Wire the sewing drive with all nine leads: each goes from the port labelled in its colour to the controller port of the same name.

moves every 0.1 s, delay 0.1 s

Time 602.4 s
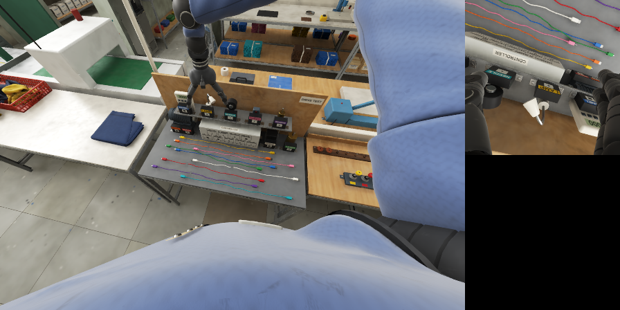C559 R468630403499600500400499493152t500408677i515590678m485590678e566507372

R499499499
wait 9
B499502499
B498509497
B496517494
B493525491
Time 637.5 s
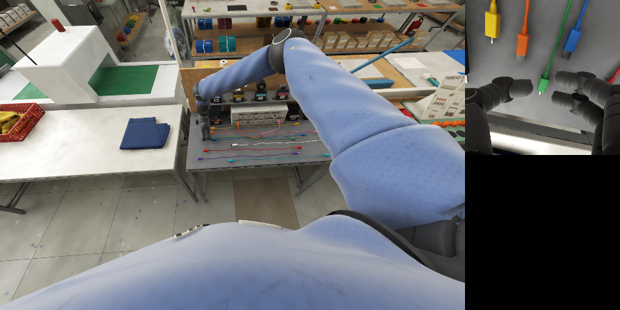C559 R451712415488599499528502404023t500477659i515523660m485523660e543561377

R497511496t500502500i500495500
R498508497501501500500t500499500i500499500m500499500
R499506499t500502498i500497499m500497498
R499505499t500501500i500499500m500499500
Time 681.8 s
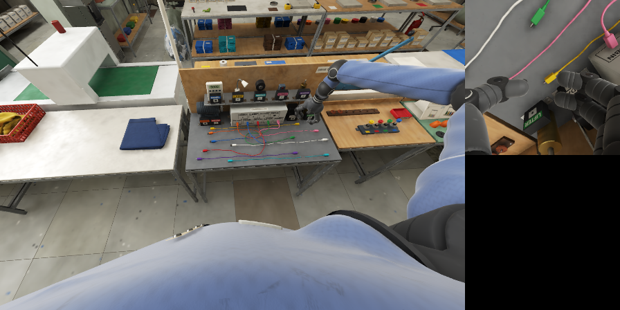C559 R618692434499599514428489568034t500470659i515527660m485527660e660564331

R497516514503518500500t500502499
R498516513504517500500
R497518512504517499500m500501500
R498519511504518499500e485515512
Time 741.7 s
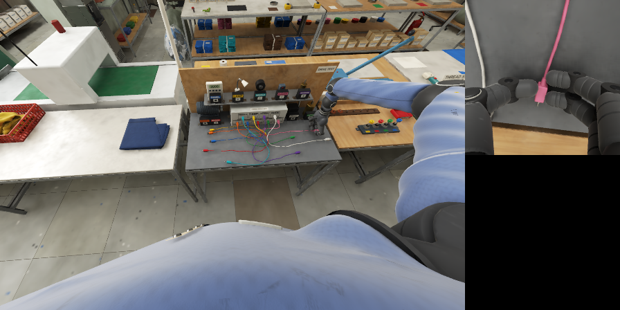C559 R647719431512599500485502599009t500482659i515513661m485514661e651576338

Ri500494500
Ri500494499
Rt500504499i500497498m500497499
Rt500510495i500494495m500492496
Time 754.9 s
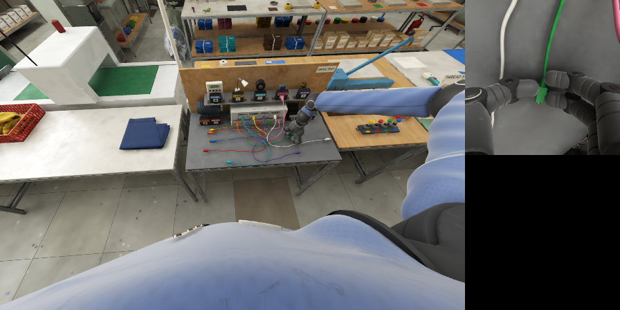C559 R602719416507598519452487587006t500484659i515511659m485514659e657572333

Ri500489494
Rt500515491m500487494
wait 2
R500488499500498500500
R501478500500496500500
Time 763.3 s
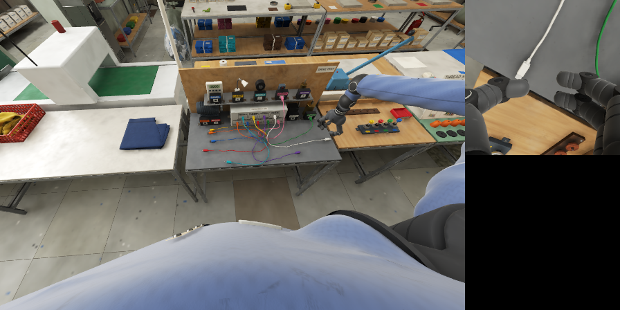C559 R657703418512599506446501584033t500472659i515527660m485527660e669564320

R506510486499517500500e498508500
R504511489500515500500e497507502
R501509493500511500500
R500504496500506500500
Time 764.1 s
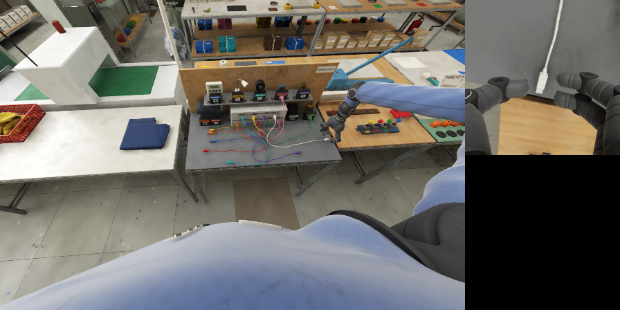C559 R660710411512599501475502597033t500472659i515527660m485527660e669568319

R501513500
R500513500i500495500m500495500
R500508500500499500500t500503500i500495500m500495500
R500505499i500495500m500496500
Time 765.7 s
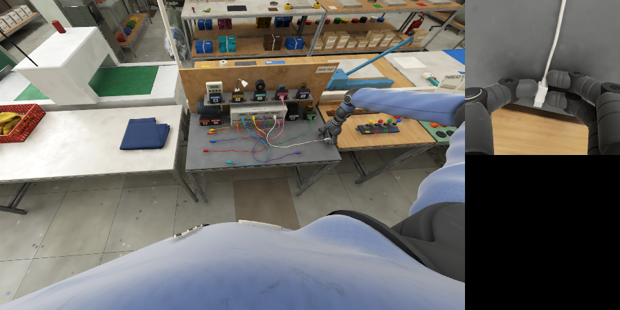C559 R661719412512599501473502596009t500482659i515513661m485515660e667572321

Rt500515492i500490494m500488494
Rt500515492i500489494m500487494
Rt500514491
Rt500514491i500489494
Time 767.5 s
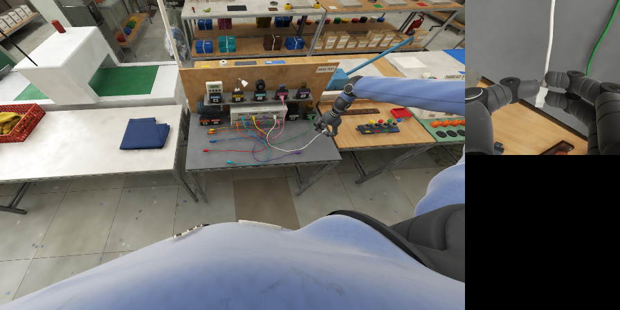C559 R648703416511599507435502576006t500485659i515512660m485514660e669562320

R472497510501481501500
R474500510500482500500e487500517
R474502511500482500500
R474502512501481500500
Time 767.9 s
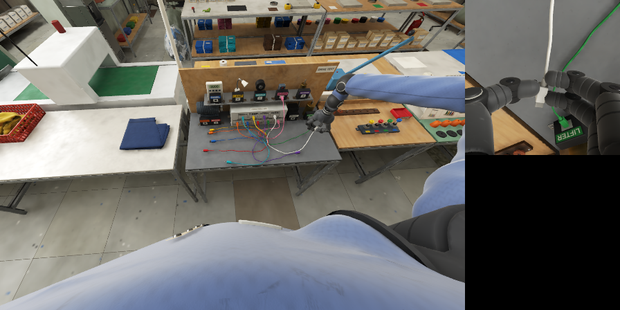C559 R636702421508599510416501554006t500485659i515512660m485514660e666562325

R476504513501481500500
R476505514500482501500
R478506515500482501500
R478507517501481500500e481504520
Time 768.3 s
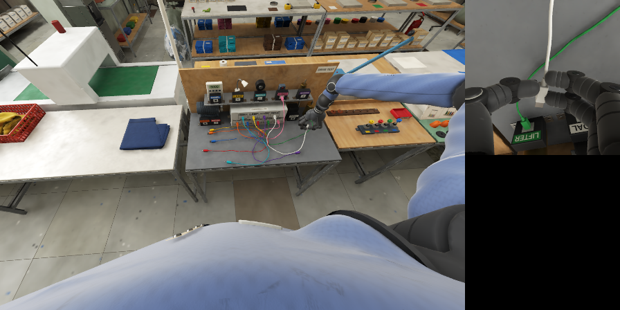C559 R625705427504599511404501528006t500485659i515512660m485514660e660563331

R481508518501482500500
R482508519501482500500
R485509521501482500500
R487509523501484500500
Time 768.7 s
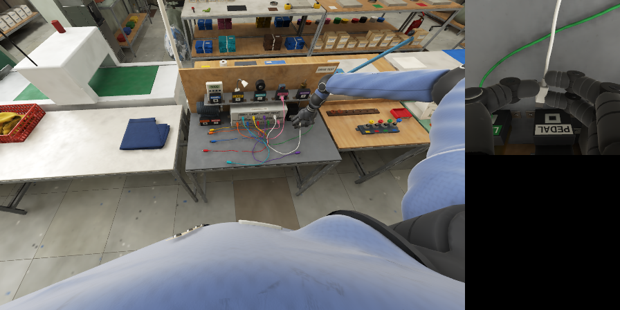C559 R617709435500599513400500499006t500485659i515512659m485514660e652564339

R490508523500489501500
R494507521500495500500
R497503512501498500500
hold
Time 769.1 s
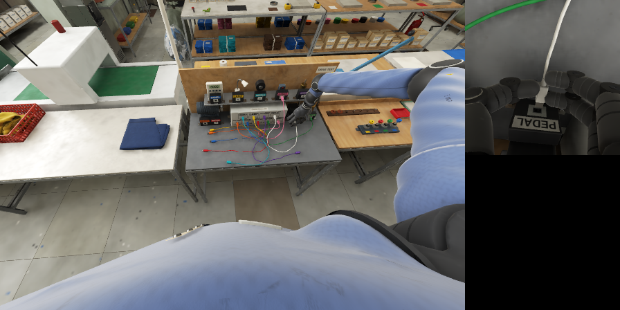C559 R613714445497599512402499482006t500485659i515512659m485514660e643568347

hold
hold
hold
R499498502499501499500
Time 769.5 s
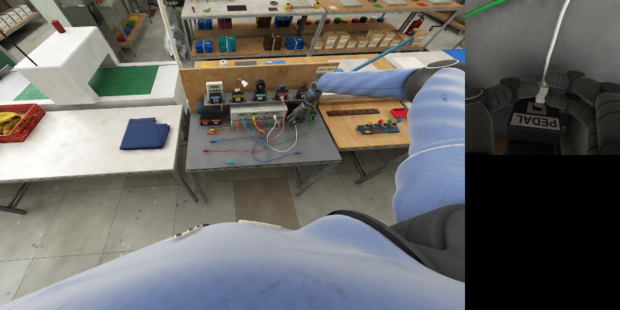C559 R612714446497599513402499481006t500485659i515512659m485514660e642568347

R500498503498502499500
R499498504
R500498504
R499498504
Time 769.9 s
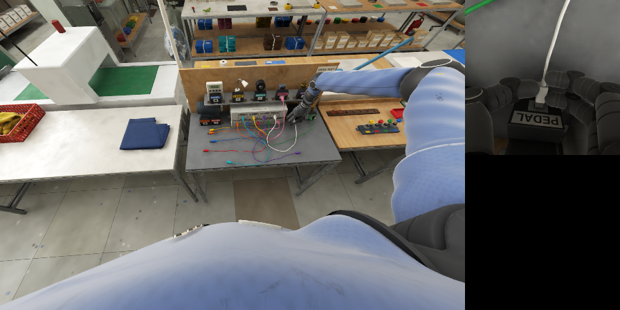C559 R613714448498599511402500483006t500485659i515512659m485514660e640569349

R499498504
R499498504
hold
hold
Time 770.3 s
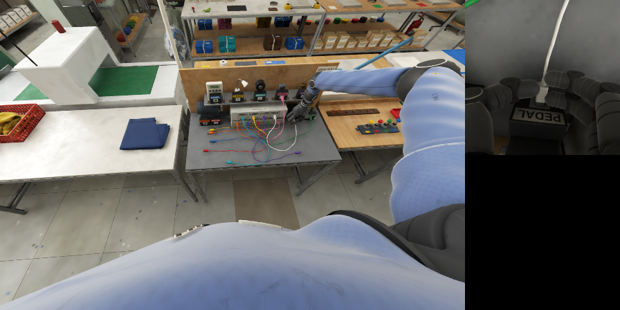C559 R613715450498599511402500483005t500485659i515511659m485514660e638569350

hold
R499497503t500520487i500484492m500482490e491500507
R498497506t500521485i500483490m500480489e488501509
R498497508e488505508
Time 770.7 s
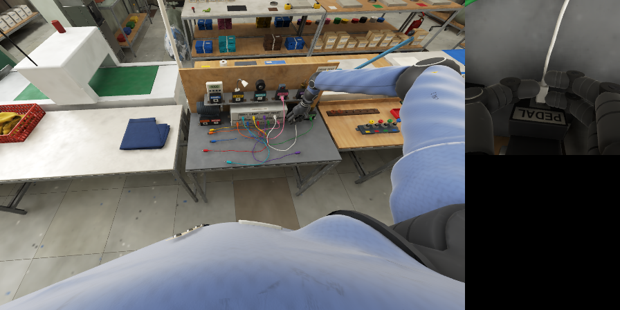C559 R613714450498599511402500483005t500485659i515511659m485514660e638568351

R498497508
hold
hold
R499497502
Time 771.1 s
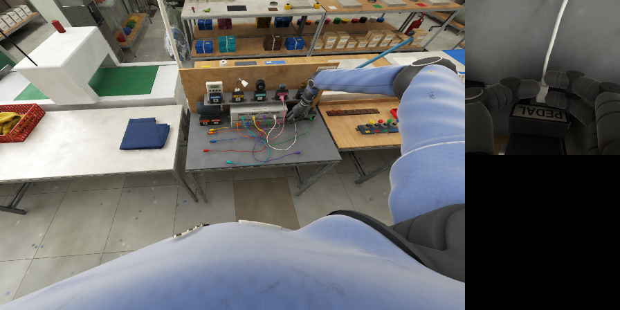C559 R613714452498599511402500483005t500485659i515511659m485514660e636569352

R500497500i500484491
R500497499t500515490i500490494m500487492
Rt500502497i500502499m500499497
Rt500492501i500511501m500507500
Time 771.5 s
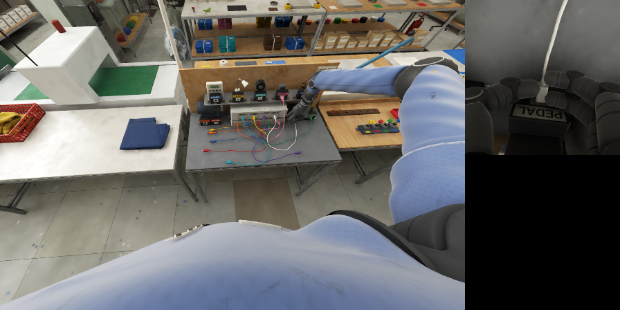C559 R613714451498599511402500483005t500485659i515511659m485514660e637568351

R499497500t500490501i500512501m500508500
Rt500490501i500511501m500508500
Rt500496500i500504501m500508500
Rt500500499
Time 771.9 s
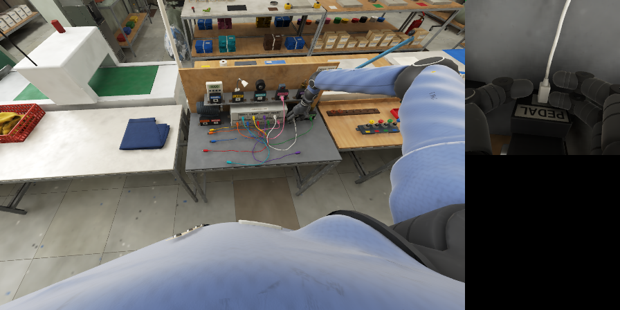C559 R613715451498599511402500483024t500475659i515523660m485520660e637568351

Ri500499500m500506500
R496497499500500499500m500506501
hold
hold
R496486495500501499500t500495500i500504500m500511501
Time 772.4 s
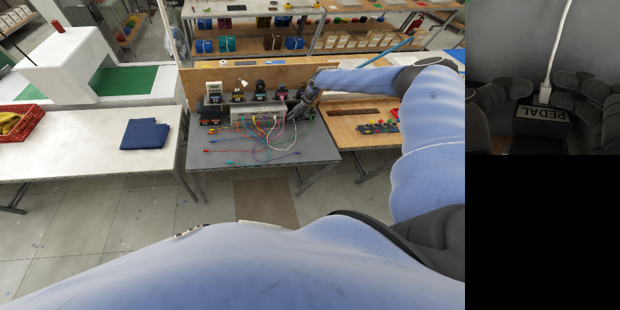C559 R613715451498599511401499483024t500476658i515523660m485522660e637568351

R497476489500503499500m500512501
R499474482500508499500
R502479475500514499500t500499500m500507500
R504483470500517499500m500498499
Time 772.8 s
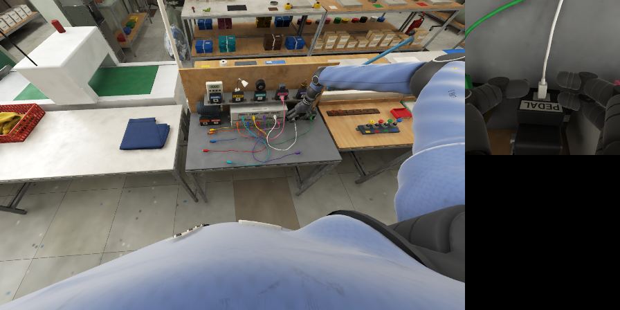C559 R613706445499599511400500492036t500471658i515527660m485533661e643564347

R502485468500517500500m500494499
R500486467499518500500e519495482
R499488466499518500500m500496500e516496485
R497490466499518499500e515499484
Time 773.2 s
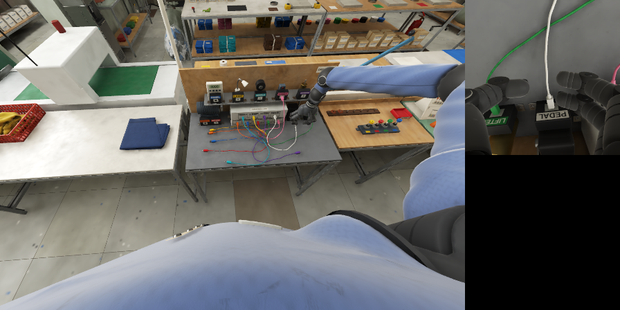C559 R614700432503599511402501520034t500471658i515527660m485529660e654561338

R496492465500518499500e514501485
R494495465500517500500e512501487
R494497464499517500500
R492498465499518500500
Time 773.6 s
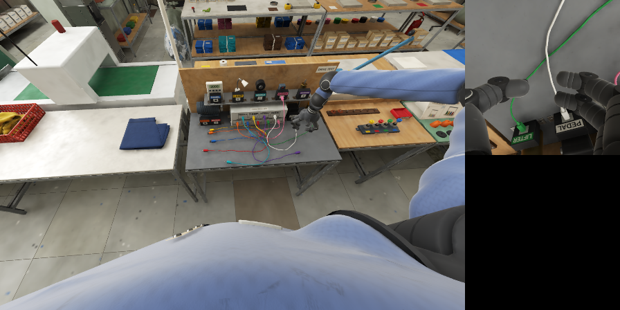C559 R613698417507599511411501545033t500471658i515527660m485527660e661559330

R492500466499518500500
R491503466499518500500
R490505466499518500500
R489507467500517499500e502507496
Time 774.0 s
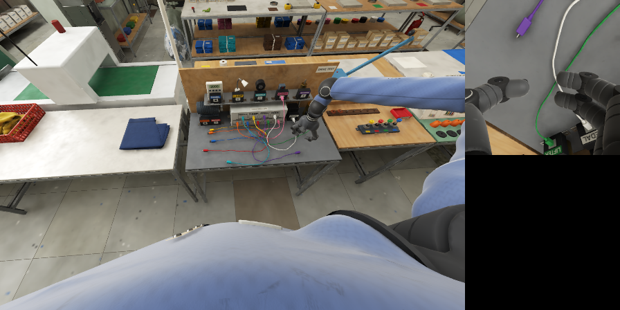C559 R610699402509599508427502568033t500471658i515527660m485527660e666561325

R489510468500517499500e501505498
R489514470499518500500e499511499
R489516474499517500500e498513500
R491516481500514500500
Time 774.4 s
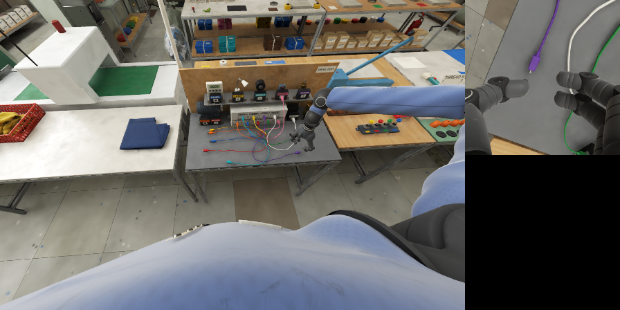C559 R605705389512599505448502585033t500471658i515527660m485527660e667565323

R494514489500510500500
R497507494499505500500
hold
R499498499
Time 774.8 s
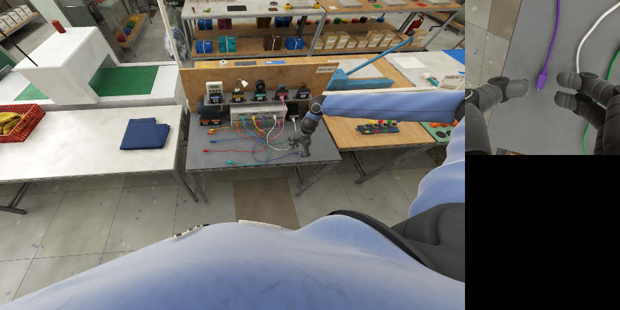C559 R603710384512599503459503591033t500471658i515527660m485527660e665569324

hold
R500500499t500503500i500496500m500496500
R500506500500501500500t500509500i500495500m500495500
R501512500t500504500i500495500m500495500
R500512499501501500500t500503500i500495500m500495500
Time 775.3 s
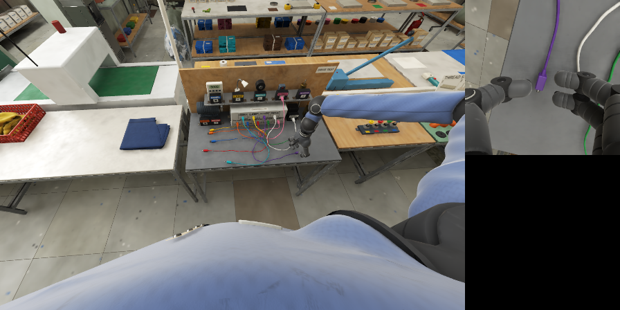C559 R604712385512599502460503592024t500477659i515523660m485524660e665570325

R500509499t500501500i500496500m500495500
R500507499t500502500i500497500
R499506499500500500500t500499500i500499500m500500501
R499505499t500502498i500497499m500497499
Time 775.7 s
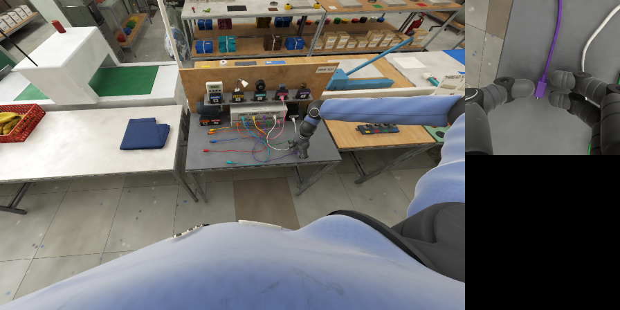C559 R604717385512599503461502592018t500478659i515519660m485519660e664572325

R499504499t500502500i500499500m500499500
R499502499t500503499i500497499m500497499
Rt500501501i500501500m500501500
Rm500501500
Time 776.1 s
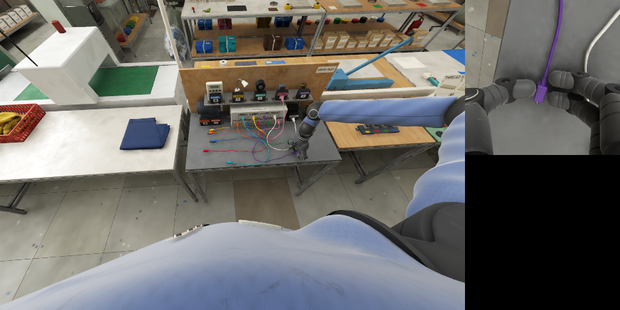C559 R604719385512599503461502592014t500480658i515517659m485517660e664574325

Rt500504501i500496501m500496501
Rt500505500
Rt500505500m500495500
Rt500499500i500495500m500500499
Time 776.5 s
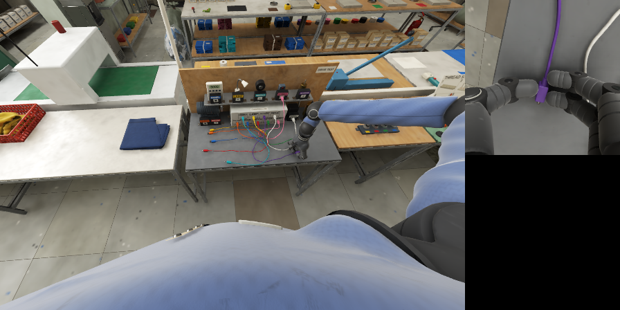C559 R604719385512599503461502592009t500483659i515515661m485515661e664574325

Rt500502498i500497498m500497498
Rt500509495i500493496m500492496
Rt500514492i500490493m500488494
Rt500514492i500489494m500487494
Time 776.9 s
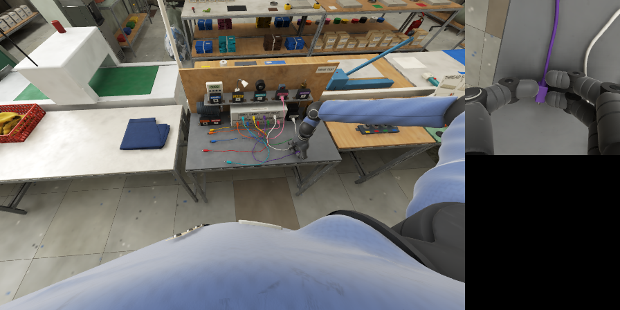C559 R604719385512599503461502592007t500484658i515513660m485514660e664574325

Rt500514492i500489494
hold
Ri500489494m500487493
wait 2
R499488499500499500500
R500477501500497500500e504489498
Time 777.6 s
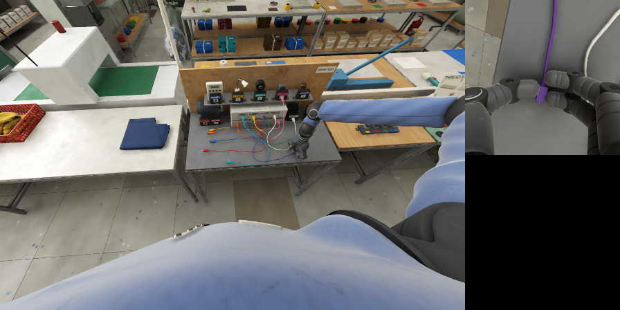C559 R604719385512599503461502592006t500484658i515512659m485514660e664574325

R501471505500492500500e505484498
R504469509500487500500e506484496
R505467515500484500500e506483496
R506467519500483500500
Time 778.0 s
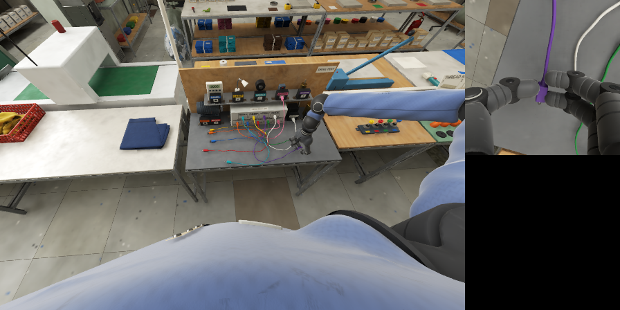C559 R605708387512599505450502586006t500484658i515512659m485514660e667567323

R506468522500483499500
R506470524500483499500
R506471525500483500500
R507472526500482500500
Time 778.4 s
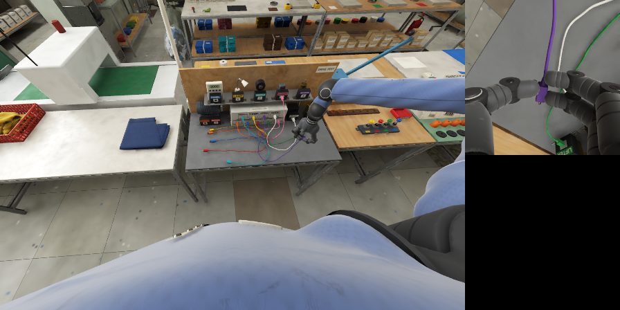C559 R608694397510599507429502570006t500484658i515512659m485514660e668560323

R507474527500482500500e498486504
R506475529501483500500
R506476530501483500500
R506478530500483500500
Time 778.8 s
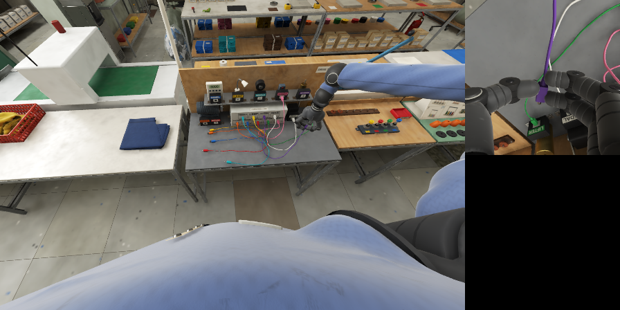C559 R611683410507599510412501548006t500484658i515512659m485514660e667554324

R506478532501483500500
R505480533501483500500
R505483533501483500500e488492516
R505484535501483499500
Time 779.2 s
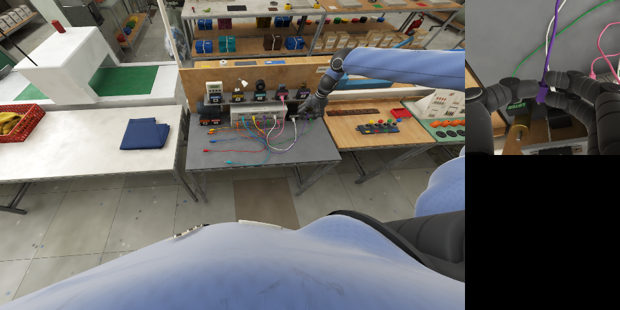C559 R614675424504599512403501524006t500484658i515512659m485514660e664550328

R504487536501483499500
R503491535500483500500
R503493536500484500500
R502496535501487500500
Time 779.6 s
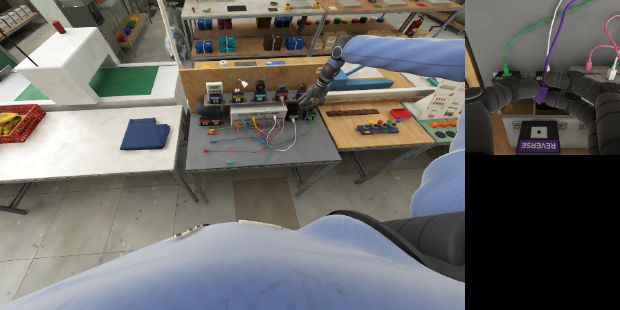C559 R617671441500599512400500497006t500484658i515512659m485514660e657548336

R500499529501492500500e477501522
R499501522501496499500
R498500512
hold
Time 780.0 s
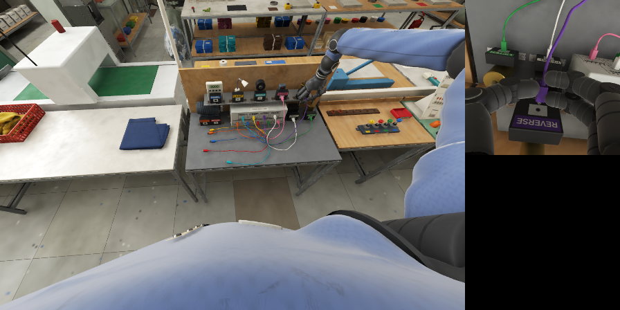C559 R617670454498599512402500483006t500484658i515512659m485514660e647547344

hold
hold
hold
R499498501501500501500
